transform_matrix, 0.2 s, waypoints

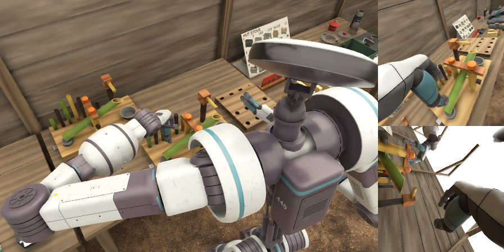R 496 -230 1038, 99 17 3, -14 69 71, 40, tips 22 27 153, 30 88 154, 6 88 155. L 470 174 1006, -3 -21 -98, -91 42 -6, 56, tips 21 -20 153, 30 -96 155, 6 -96 155. Base. Camera -297 423 1985, 60 -26 -76, -39 -92 1
right matrix: -0.096 -0.141 0.985 0.496 0.703 0.691 0.167 -0.230 -0.705 0.709 0.032 1.038; gripper: 0.040; thumb: 0.022 0.027 0.153; index: 0.030 0.088 0.154; middle: 0.006 0.088 0.155
left matrix: -0.424 -0.905 -0.029 0.470 -0.883 0.420 -0.211 0.174 0.203 -0.064 -0.977 1.006; gripper: 0.056; thumb: 0.021 -0.020 0.153; index: 0.030 -0.096 0.155; middle: 0.006 -0.096 0.155
base: 0.000 0.000 0.000

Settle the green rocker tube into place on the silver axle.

right matrix: -0.097 -0.140 0.985 0.496 0.703 0.691 0.167 -0.230 -0.705 0.709 0.031 1.037; gripper: 0.041; middle: 0.006 0.088 0.154
left matrix: -0.260 -0.966 -0.010 0.471 -0.936 0.255 -0.243 0.164 0.237 -0.054 -0.970 0.987; thumb: 0.021 -0.020 0.154
